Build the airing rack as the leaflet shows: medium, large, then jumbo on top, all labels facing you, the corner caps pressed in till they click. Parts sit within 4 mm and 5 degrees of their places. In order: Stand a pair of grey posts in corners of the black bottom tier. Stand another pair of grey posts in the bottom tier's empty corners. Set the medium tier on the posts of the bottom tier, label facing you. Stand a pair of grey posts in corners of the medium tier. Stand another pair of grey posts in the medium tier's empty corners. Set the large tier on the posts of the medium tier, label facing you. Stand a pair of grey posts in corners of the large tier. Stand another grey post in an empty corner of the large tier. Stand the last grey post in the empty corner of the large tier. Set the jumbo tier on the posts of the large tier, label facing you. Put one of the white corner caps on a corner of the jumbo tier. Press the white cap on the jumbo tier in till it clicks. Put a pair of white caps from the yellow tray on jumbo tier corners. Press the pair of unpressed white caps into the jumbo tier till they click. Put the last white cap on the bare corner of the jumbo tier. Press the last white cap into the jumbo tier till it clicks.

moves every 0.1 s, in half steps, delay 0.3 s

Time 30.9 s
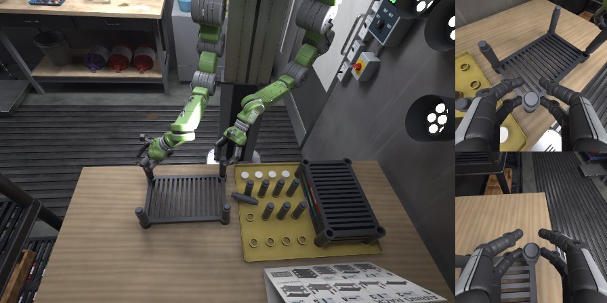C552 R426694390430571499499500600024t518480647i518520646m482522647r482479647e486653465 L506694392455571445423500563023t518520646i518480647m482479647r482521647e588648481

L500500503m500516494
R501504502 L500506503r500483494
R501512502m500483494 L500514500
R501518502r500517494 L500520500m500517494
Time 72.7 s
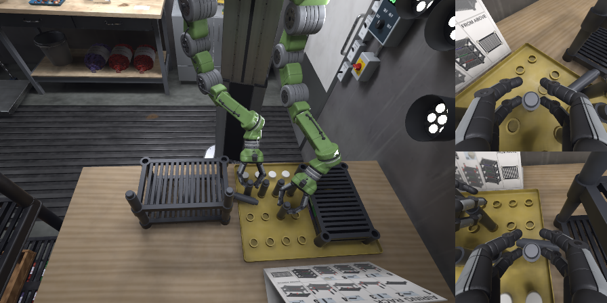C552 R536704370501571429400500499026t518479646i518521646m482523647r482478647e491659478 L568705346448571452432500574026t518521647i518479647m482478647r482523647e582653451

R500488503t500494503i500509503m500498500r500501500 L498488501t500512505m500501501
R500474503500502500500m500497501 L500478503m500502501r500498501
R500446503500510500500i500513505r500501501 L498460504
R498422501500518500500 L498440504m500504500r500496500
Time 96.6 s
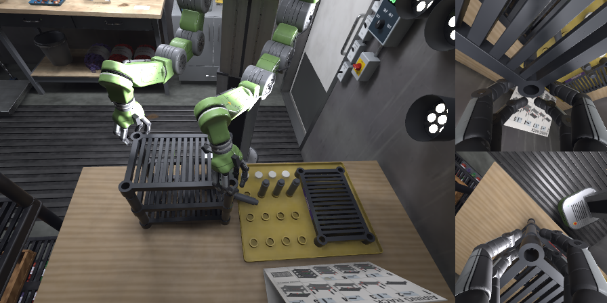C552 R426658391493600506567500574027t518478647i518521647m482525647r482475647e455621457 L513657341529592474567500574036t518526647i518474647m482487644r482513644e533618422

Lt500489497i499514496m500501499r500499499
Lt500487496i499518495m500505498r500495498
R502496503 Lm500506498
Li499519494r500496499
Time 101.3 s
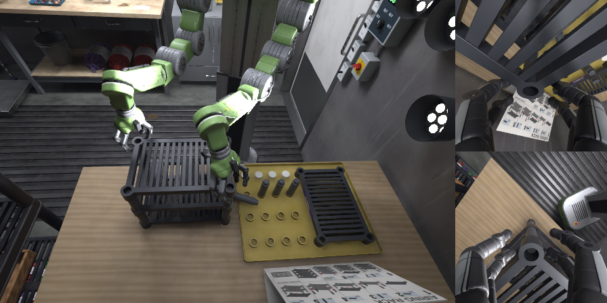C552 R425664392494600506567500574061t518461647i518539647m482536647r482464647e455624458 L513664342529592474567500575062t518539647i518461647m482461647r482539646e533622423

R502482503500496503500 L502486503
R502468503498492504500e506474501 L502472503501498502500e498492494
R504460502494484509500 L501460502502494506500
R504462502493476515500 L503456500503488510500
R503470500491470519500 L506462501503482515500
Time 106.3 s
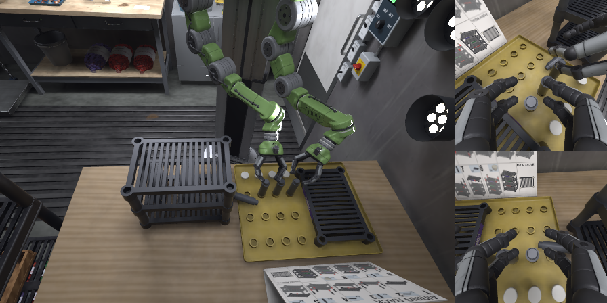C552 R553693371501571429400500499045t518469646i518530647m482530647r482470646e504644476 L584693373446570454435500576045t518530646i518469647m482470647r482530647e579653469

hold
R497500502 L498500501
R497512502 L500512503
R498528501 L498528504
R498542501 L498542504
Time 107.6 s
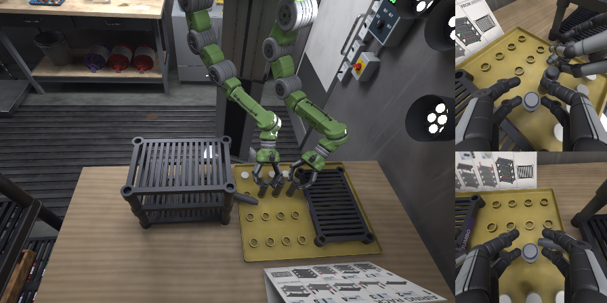C552 R552705370501571429400500499035t518474646i518525646m482525646r482475646e505646475 L583705373446570454435500576030t518521647i518475647m482477647r482524647e579656469

Rt500508498i500487496m500486496r500514496 Lt500504502
Rt500518493i500473488m500470488r500530488
Rt500521491i500469485m500465484r500535484 Li500497501r500496499
Rt500494503i500510504m500499501r500501501 Lm500504499
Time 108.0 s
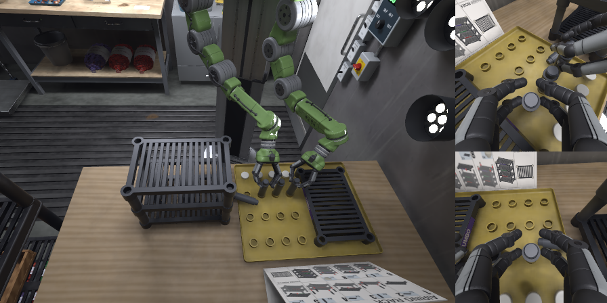C552 R552705370501571429400500499026t518479646i518521646m482524647r482476646e505646475 L583705373446571454435500576012t518515644i518486644m482478646r482522647e579656469

Rr500501501 L500498503m500505499r500495498
Rr500502501 Lr500495498
Rm500497500 Lr500494498
Rr500504499 Lm500506498
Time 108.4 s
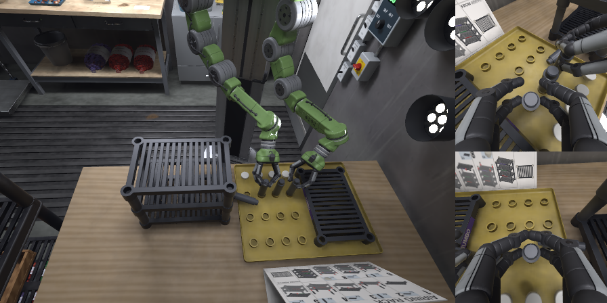C552 R552705370501571429400500499000t518490643i518503640m482521646r482479646e505646475 L583705373446571454435500576023t518520647i518481647m482478647r482522647e579656469

Rm500496499r500504499
R498494501i500501500m500495499r500505499 L498494501m500507498
R500484503m500495498r500505499 L498484501m500507498r500493498
R500460503500504500500m500494498 L500466503
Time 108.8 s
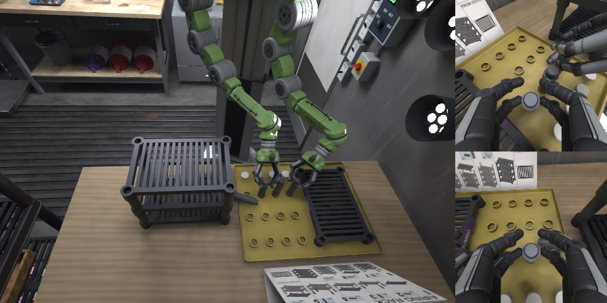C552 R552704370501571429400500499022t518481647i518519646m482523648r482478648e505646475 L584705373446570454435500576024t518520647i518480647m482478647r482522647e579656469

R500430503500508500500r500506498 L498446504m500508498
R498404501499514498500m500494498 L498428504r500492498
R498394504500520500500 L497416502
R493386500500522500500m500493498r500507498 L489412498m500509497
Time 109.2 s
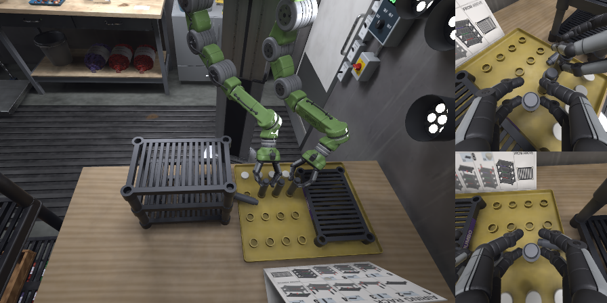C552 R552701371500571429400500500023t518480647i518520646m482522647r482478647e505645475 L584701373446570454435500576024t518520647i518480647m482478647r482522647e579655469

R483384497500522500500 L477412492500498500500r500491498
R468390494500518500500m500492498 L462418486
R456392488500514500500r500508498 L447422482501496502500m500510497
R445396486500510500500 L437428479501496502500r500490497
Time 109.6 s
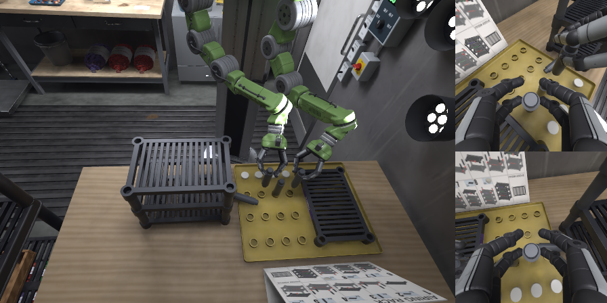C552 R551679370491571430401500512023t518480647i518520646m482522647r482478647e507639474 L583685373447571453435501576024t518520647i518480647m482478647r482522647e579651469

R439400485m500491497r500508497 L433432477500496500500
R434406484501504502500r500509497 L432434475500496500500m500510497r500489497
R430410482e480458483 L432438475500494500500e495490486
R423420480498504501500m500490497 L429442475498494501500m500511497e488490474
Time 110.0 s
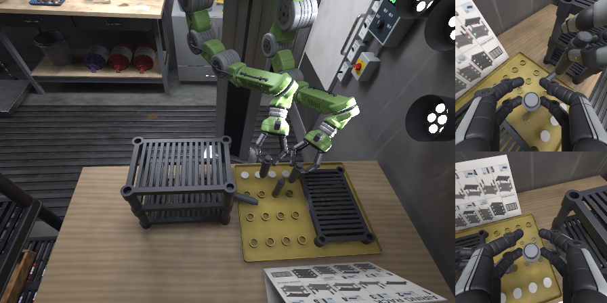C552 R543657368485571431403501522023t518480647i518520646m482522647r482478647e507631471 L573668368448571453432500574024t518520647i518480647m482479647r482522647e577646467

R415430478498506501500 L428442473498494501500r500489497
R405442478500508500500r500510497 L427442474r500488497
R398450476500508500500 L427444474500494500500r500488496
R395462475500508500500m500489497 L425446473500494500500m500512497
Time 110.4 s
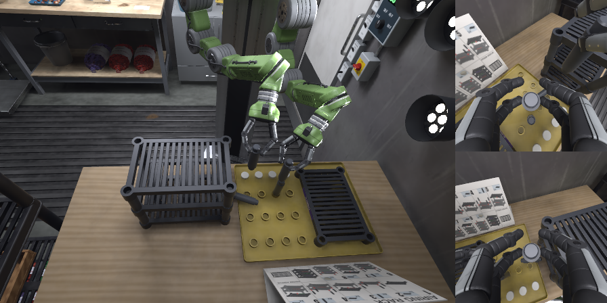C552 R528638363483571431403500525023t518480647i518520646m482522647r482478647e502624468 L558655362450571450429500571024t518520647i518480647m482479647r482522647e575643462

R392472475500510500500r500511497 L423448472498494501500r500488496
R391480476500512500500 L423448472498494501500m500513496r500488496
R391486476498512501500m500488497 L423450472500494500500r500487496
R391490476498512501500 L423454472499494498500
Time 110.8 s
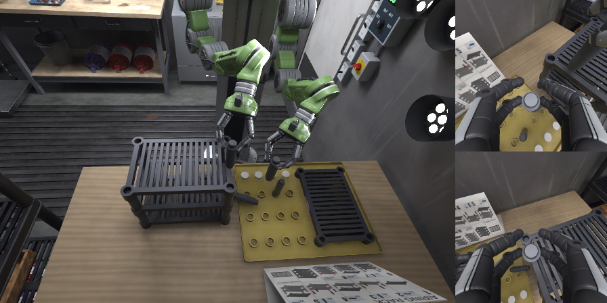C552 R507628357479571433405500530023t518480647i518520646m482522647r482478647e495619463 L543644356452571449426500568024t518520647i518480647m482478647r482521647e571638455

R389498474500514500500m500488496r500512496 L420460472497494500500
R389502474500514500500m500488496 L421466474498494501500m500514496
R389504477498514501500 L428476476500494500500
R389504477498512501500m500487496r500513496 L444490481500494500500m500514495
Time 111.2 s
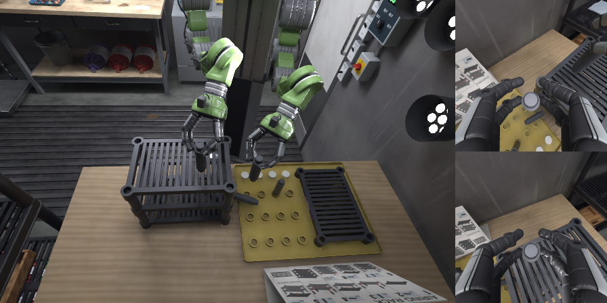C552 R483625351473571434407500538023t518480647i518520646m482521647r482478647e486617459 L526634348455571446424500564024t518520647i518480647m482478647r482521647e564632446

R391506476500512500500 L463502490r500486495
R393506476500514500500 L480508497m500515495
R395508478498514501500r500514496 L496506501
R406510480498512501500 L500504503498500501500m500515495
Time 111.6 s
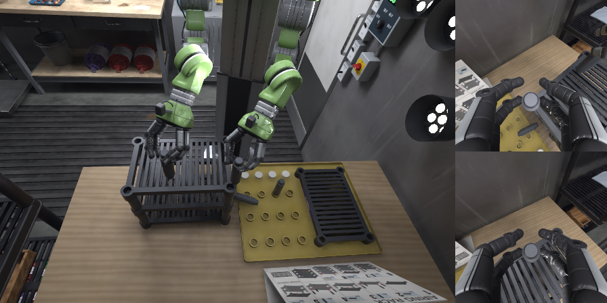C552 R459626345467571438412500547023t518480647i518520646m482521647r482478647e477616454 L511629342457572445421500561024t518520647i518480647m482478647r482521647e557626440

R427514484498508501500m500486495 Lr500485495
R451512491498506501500
R473510497r500515495 L502500503
R490506500 Lm500516495
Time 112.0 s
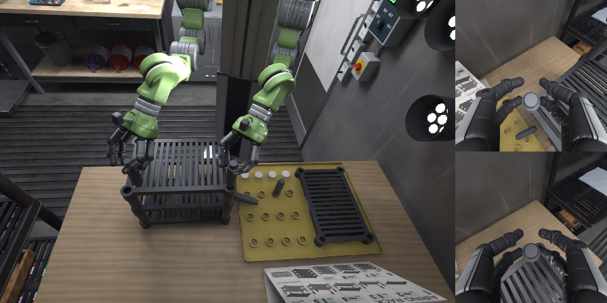C552 R436628339461571441417500555023t518480647i518520646m482521647r482479647e468612448 L509631341457571444420500561024t518520647i518480647m482479647r482521647e556627440

Rm500486495
Rm500485495 Lm500516494r500484494
Rr500516495
L500498503
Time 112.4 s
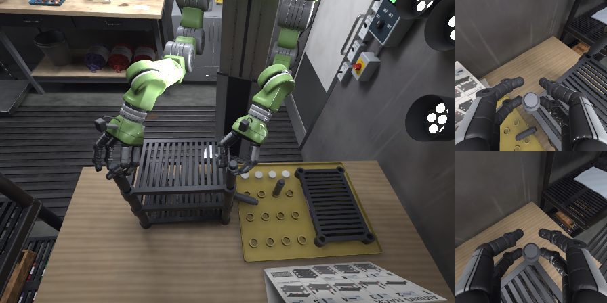C552 R429631337459571442418500557023t518480647i518520646m482521647r482478647e465612446 L509631341457571444420500561024t518520647i518480647m482479647r482521647e556627440

Lm500517494
hold
Rr500517494 Lr500483494
Rm500484494
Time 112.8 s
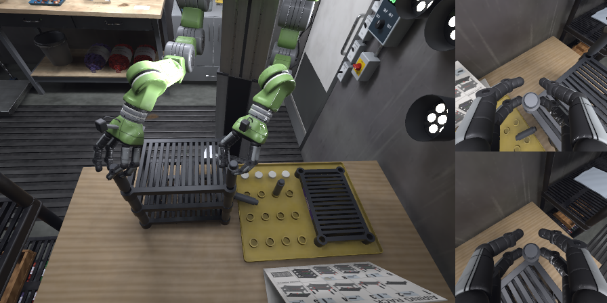C552 R429631337459571442418500557023t518480647i518520646m482521647r482479647e465612446 L509631341457571444420500561024t518520647i518480647m482479647r482521647e556627440

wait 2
R502498506 L502498503m500518494
Rr500518494 Lr500482494
L502498503
R502496503m500483494
hold
Rr500519494
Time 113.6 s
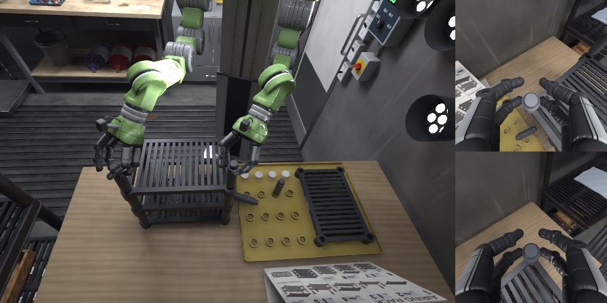C552 R429631338459571442418500557023t518480647i518520646m482521647r482479647e466612447 L509631341457571444420500561024t518520647i518480647m482479647r482521647e556627440

R500500503
R499506506r500519493 L500506503m500519493r500481493
R499512506 L501514502
R501518504m500482493 L501520502
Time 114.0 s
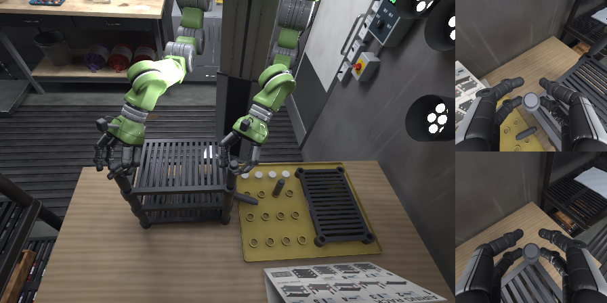C552 R430631338459571442418500557023t518480647i518520646m482521647r482479647e466612447 L509631341457571444420500561024t518520647i518480647m482479647r482521647e556627440

R501522504t500498499i500502500m500484493r500517493 L501520502t500502500i500498500m500517494r500483494
R501520504 L500520503
R500516503t500498500m500484494 L501516504i500498500
R500510503r500516494 L501508504
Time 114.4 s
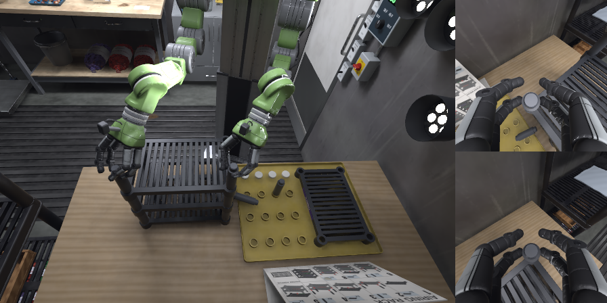C552 R429634338459571442418500557024t518480647i518520646m482521647r482479647e466614447 L509635341457571444420500561024t518520647i518480647m482479647r482521647e556629440

Lm500516494
Rr500515494
Lr500484494
Rt500497500i500503500m500487495r500512495 L501500502t500502500i500498500m500514494r500486494
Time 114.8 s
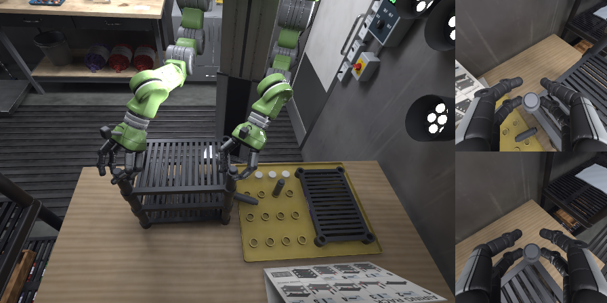C552 R429638338459571442418500557028t518478647i518522646m482522646r482480646e466616448 L509638341457571444420500561028t518522647i518478647m482479647r482521647e556631441

Rt500492500i500508500m500493496r500505496 Lt500507500i500492500m500507495r500492495
Rt500487500i500514500m500501497r500498498 Lt500512500i500487500m500500497r500500497
Rt500486500i500515500m500507499r500492499 Lt500514500i500485500m500493498r500506498
Rm500510500r500489500 Lm500490499r500509499
Rm500512501r500488501 Lm500488500r500511500
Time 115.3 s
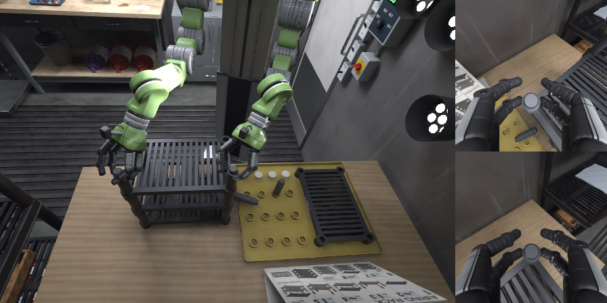C552 R429638338459571442418500557034t518475647i518524647m482522646r482479645e466616448 L509638341457571444420500561032t518525647i518476647m482479646r482521646e556631441

Ri500502500m500511502r500489502 Lm500489502r500512502
Rm500508502 Lm500492503r500509503
L500498503m500495502r500506502
hold
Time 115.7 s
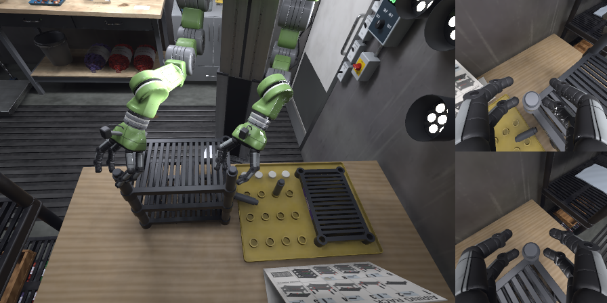C552 R429638338459571442418500557061t518461647i518538647m482531645r482469645e466616448 L509638341457571444420500561060t518538647i518462647m482470644r482529644e556631441

Rm500501500r500499500
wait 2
R502482503 L500488503
R502464503501500502500 L500474503
R501450502505500506500 L502454503502500503500
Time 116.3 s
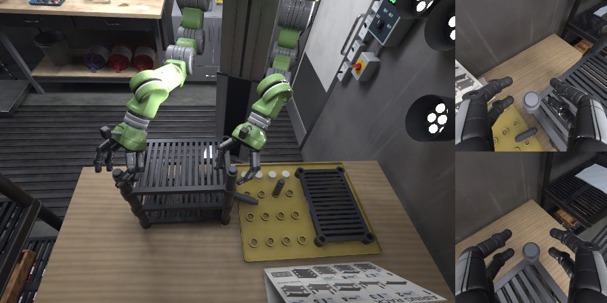C552 R429638338459571442418500557062t518461647i518539647m482538647r482462646e466616448 L509638341457571444420500561061t518538647i518461647m482462646r482538646e556631441

R505450504507500510500 L504444502505500506500
R527460513507496510500 L508450501506500508500
R551476525502492506500t500503500i500497500m500497500r500503500 L515468504506500508500t500497500i500503500m500503500r500497500e507486482
R574486537497488500500t500505500i500495500m500495500r500505500e529522536 L532488509505500506500t500495500i500505500m500505500r500495500e505500489
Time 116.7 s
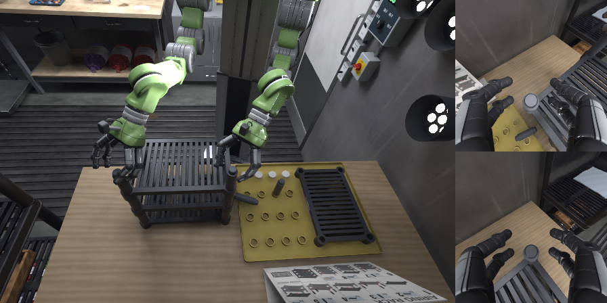C552 R429632338458571443418497557062t518461647i518539647m482539647r482461646e466612446 L509633341457571444420499561061t518538647i518461647m482462646r482539646e556628440

R592494547495484496500t500505500m500495500 L551506515t500494500e524512505
R596494553492484493500t500505500i500495500m500495500r500505500 L567520520500500500500t500494500i500505500m500505500r500495500
R599500554492484489500t500501500i500499500m500499500r500501500 L578532522499498496500t500498499i500502500m500502500r500498500
R599506547492482489500t500508498i500488498m500488498r500511498 L580536521498498494500t500493498i500511498m500510498r500490498
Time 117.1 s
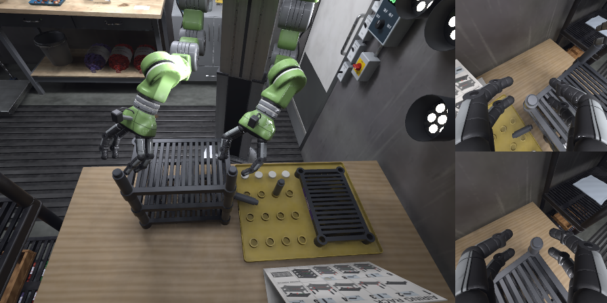C552 R439626342458570442415493553057t518463647i518537647m482537647r482463646e471613450 L513626342453571447421492560057t518536647i518463647m482464646r482537646e558625437

R598516542493482490500t500502500i500498500m500498500r500502500 L579540519498500494500t500499500i500502500m500502500r500498500
R599522537497484492500t500507499i500491499m500491499r500508499 L579542519498500494500t500496499i500506499m500505499r500495499
R601528533498486494500t500498501i500503501m500503501r500498501 L577542520498500494500t500502501i500497501m500498501r500502501
R600534531498486494500r500498501 L578540522m500498501
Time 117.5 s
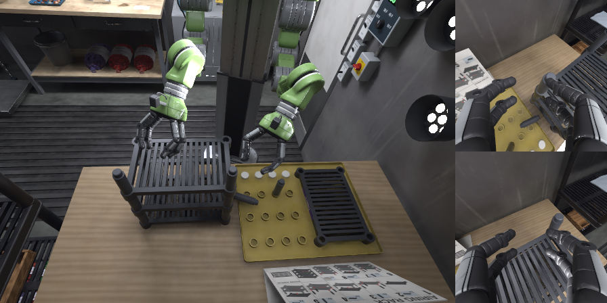C552 R460626352470568433409502542048t518468646i518532646m482532646r482468646e477621462 L528632346455571446420494560046t518530646i518469647m482469646r482531646e565630443

R597538528499488496500 L578536522498498497500
R598540525500488497500t500499500 L581536522498498497500
R597542523500488497500 L578536522498500497500
R594546520502488499500 L578536522
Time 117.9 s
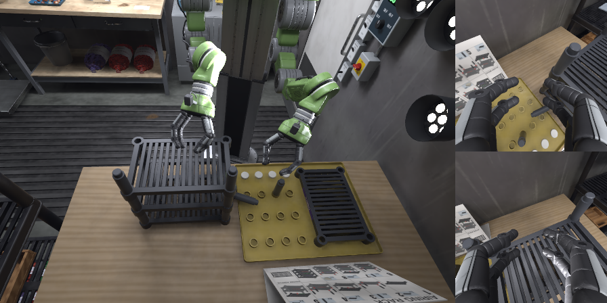C552 R482632359481567429405506531042t518471647i518529646m482528647r482471646e483628470 L545641350457572446420497560042t518529647i518471647m482471646r482529646e571635450

R593548516500488500500 L580536521499498498500
R592552514501490502500 L580536521
R592552514501490502500e517506503 L578534522e520518510
R592552514501490502500e530508503 L578534522e512510503
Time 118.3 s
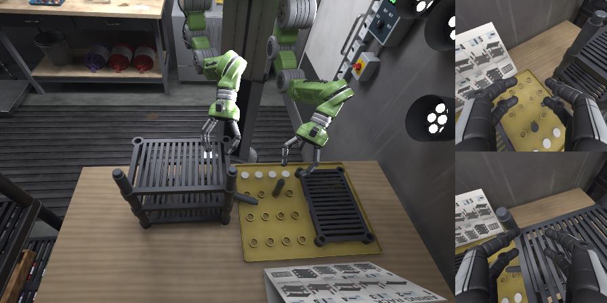C552 R503641364488568428403508523045t518470647i518530647m482530647r482470647e488633475 L563649354458572444420500560044t518530647i518470647m482470647r482530647e576639457

R592554514501490502500e517506500 L580532521e520512507
R591554513501490502500e534510495 L581534522499498498500e513506501
R588556512502490503500 L578534522
R588560512502490503500 L578534522500498500500
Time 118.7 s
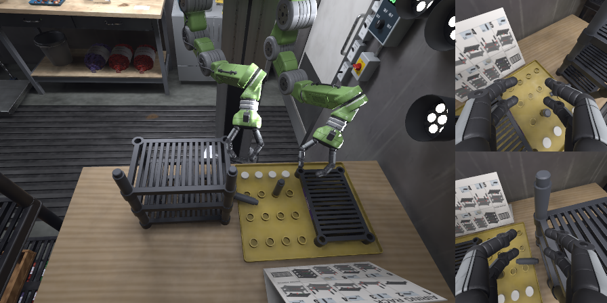C552 R523652366492568428402506516045t518470647i518531647m482530647r482470647e494635476 L580657358459571443419500559044t518530647i518470647m482470647r482530647e580642460

R587560511501490502500 L578534522
R585564512501490502500 L575538522
R581566512501490502500 L569536519500498500500
R575570512501490502500 L553532515
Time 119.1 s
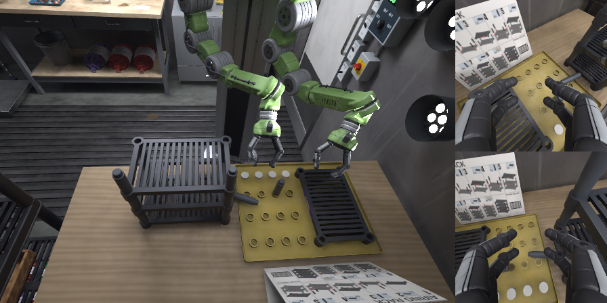C552 R543665368495569428401503510045t518470647i518531647m482530647r482470647e502637475 L598664362459571443419500558044t518530647i518470647m482470647r482530647e584644461

R567572510501490502500 L535526511
R548564507 L518516507
R528554507502494499500 L506510505
R511534505 L501502504
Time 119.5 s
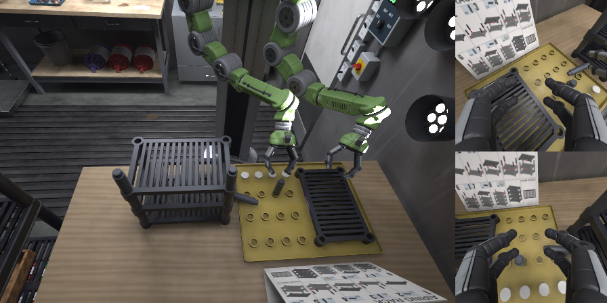C552 R561680370498570429400500503045t518470647i518531647m482530647r482470647e511637473 L612673366459571443418500558044t518530647i518470647m482470647r482530647e590644461

R502518503 L498500504
hold
L500498503
hold
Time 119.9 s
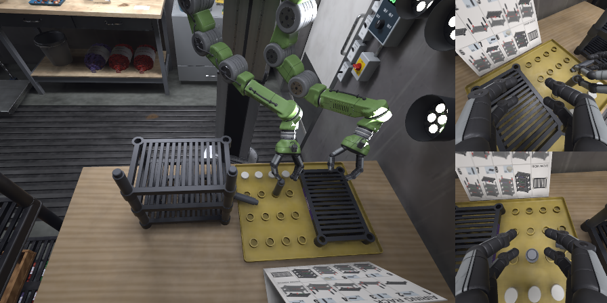C552 R569692371500571430400500499045t518470647i518531647m482530647r482470647e515637471 L615676367459571443418500558044t518530647i518470647m482470647r482530647e591645461

hold
hold
R497498502
hold
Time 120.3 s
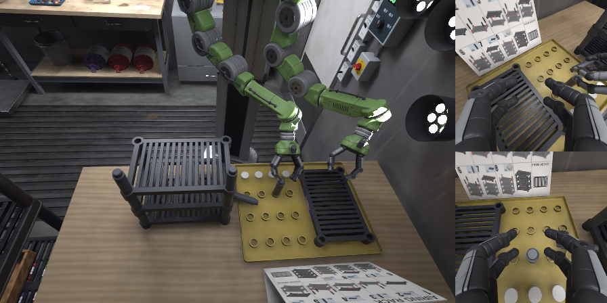C552 R569692371501571430400500499045t518470647i518531647m482530647r482470647e515638471 L615676367460571443418500558044t518530647i518470647m482470647r482530647e591645461

hold
R497498502 L497498502
L497498502
R497498502 L497498502
R497498502
hold
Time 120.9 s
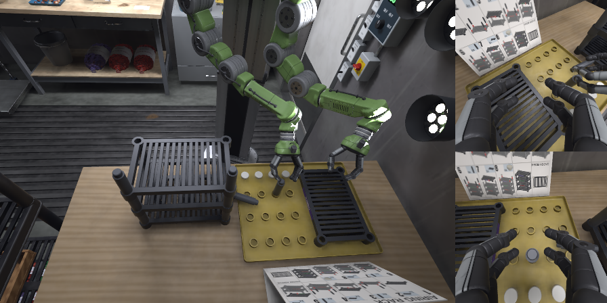C552 R569693371501571430400500499045t518470647i518531647m482530647r482470647e515638471 L615676367460571443418500557044t518530647i518470647m482470647r482530647e591645461

hold
R496514505
R496530505
R498544504
R498546501t500503500i500497500m500497500r500503500
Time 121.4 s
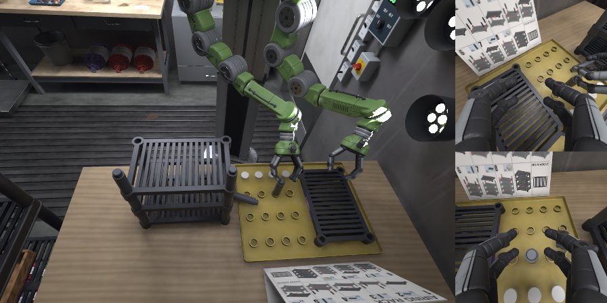C552 R569693371501571429400500499045t518470647i518531647m482530647r482470647e515638471 L615676367460571443418500557044t518530647i518470647m482470647r482530647e591645461

R497540502t500508500i500491500m500495500r500505500
R498524504t500507500i500490500m500495500r500505500
Rt500505500i500495500m500495500r500505500
R500500503t500504500i500496500m500495500r500505500
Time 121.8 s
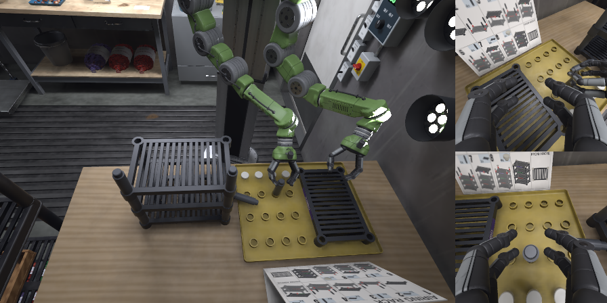C552 R568702371501571430400500499042t518471647i518529647m482529647r482471647e516639470 L615676367460571443418500557044t518530647i518470647m482470647r482530647e591645461

Rt500501500i500499500m500498500r500502500
Rt500506498i500490497m500491497r500509497
Rt500511496i500482494m500483494r500517494
Rt500514495i500479492m500478492r500522492
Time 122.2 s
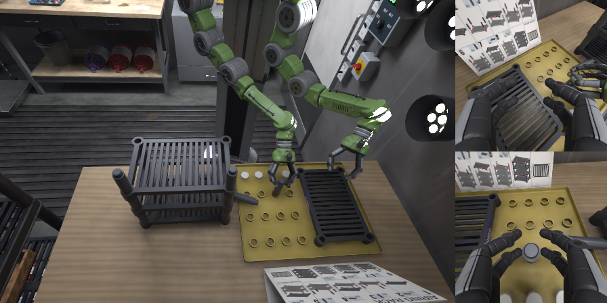C552 R569705371501571429400500499027t518478647i518521647m482523647r482477647e516640470 L615676367460571443418500557044t518530647i518470647m482470647r482530647e591645461

Rt500509497i500487495m500481493r500519493
R498494504t500492504i500514505m500498501r500501501
R498486504 L491496504498504501500
R498476504t500491503r500502501 L480496503500508500500
